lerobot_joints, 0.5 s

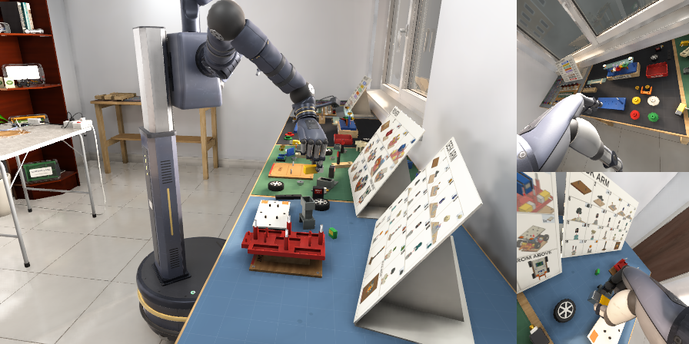R joints 49 121 -87 125 53 -72 130, 181 -621 895, 0 0 -100, -30 -95 0, 5, tips 15 33 124, 16 61 125, 6 45 62, -10 43 56, -22 41 51. L joints 56 34 -17 111 41 -115 28, 552 264 1096, 0 0 -100, -100 0 0, 96, tips 15 12 123, 21 -106 124, 4 -106 125, -13 -107 122, -28 -104 102. Torso joints 682. Base. Camera -448 -1379 1216, 47 82 -33, 87 -50 0
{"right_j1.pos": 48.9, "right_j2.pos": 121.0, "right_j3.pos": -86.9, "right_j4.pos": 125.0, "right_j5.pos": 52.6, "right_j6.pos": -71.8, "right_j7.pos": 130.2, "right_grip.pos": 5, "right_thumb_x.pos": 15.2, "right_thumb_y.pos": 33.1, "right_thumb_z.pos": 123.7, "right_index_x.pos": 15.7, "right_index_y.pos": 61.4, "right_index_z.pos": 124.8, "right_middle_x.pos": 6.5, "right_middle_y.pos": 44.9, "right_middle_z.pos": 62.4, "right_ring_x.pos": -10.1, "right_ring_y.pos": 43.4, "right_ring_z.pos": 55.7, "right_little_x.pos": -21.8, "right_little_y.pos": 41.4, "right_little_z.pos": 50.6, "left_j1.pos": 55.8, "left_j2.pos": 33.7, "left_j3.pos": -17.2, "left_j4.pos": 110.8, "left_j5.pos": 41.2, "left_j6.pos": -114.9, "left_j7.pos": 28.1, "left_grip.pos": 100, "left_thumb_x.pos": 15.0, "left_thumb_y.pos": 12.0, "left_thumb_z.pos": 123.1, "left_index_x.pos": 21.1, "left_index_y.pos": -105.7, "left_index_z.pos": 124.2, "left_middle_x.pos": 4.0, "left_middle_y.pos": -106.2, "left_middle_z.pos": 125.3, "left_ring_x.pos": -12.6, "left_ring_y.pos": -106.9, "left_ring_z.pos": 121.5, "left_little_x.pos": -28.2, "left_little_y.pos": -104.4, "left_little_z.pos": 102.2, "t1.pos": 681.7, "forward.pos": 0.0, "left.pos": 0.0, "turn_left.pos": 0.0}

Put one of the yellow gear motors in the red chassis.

{"right_j1.pos": 49.5, "right_j2.pos": 129.6, "right_j3.pos": -96.1, "right_j4.pos": 119.0, "right_j5.pos": 53.8, "right_j6.pos": -61.3, "right_j7.pos": 128.0, "right_grip.pos": 0, "right_thumb_x.pos": 19.0, "right_thumb_y.pos": 63.2, "right_thumb_z.pos": 110.2, "right_index_x.pos": 20.8, "right_index_y.pos": 31.5, "right_index_z.pos": 110.3, "right_middle_x.pos": 6.4, "right_middle_y.pos": 45.0, "right_middle_z.pos": 62.3, "right_ring_x.pos": -10.2, "right_ring_y.pos": 43.6, "right_ring_z.pos": 55.5, "right_little_x.pos": -21.4, "right_little_y.pos": 41.4, "right_little_z.pos": 50.6, "left_j1.pos": 56.0, "left_j2.pos": 33.7, "left_j3.pos": -17.2, "left_j4.pos": 110.7, "left_j5.pos": 41.3, "left_j6.pos": -115.1, "left_j7.pos": 28.1, "left_grip.pos": 100, "left_thumb_x.pos": 15.0, "left_thumb_y.pos": 12.0, "left_thumb_z.pos": 123.1, "left_index_x.pos": 21.1, "left_index_y.pos": -105.7, "left_index_z.pos": 124.2, "left_middle_x.pos": 4.0, "left_middle_y.pos": -106.2, "left_middle_z.pos": 125.3, "left_ring_x.pos": -12.6, "left_ring_y.pos": -106.9, "left_ring_z.pos": 121.5, "left_little_x.pos": -28.2, "left_little_y.pos": -104.4, "left_little_z.pos": 102.2, "t1.pos": 680.2, "forward.pos": 0.0, "left.pos": 0.0, "turn_left.pos": 0.0}
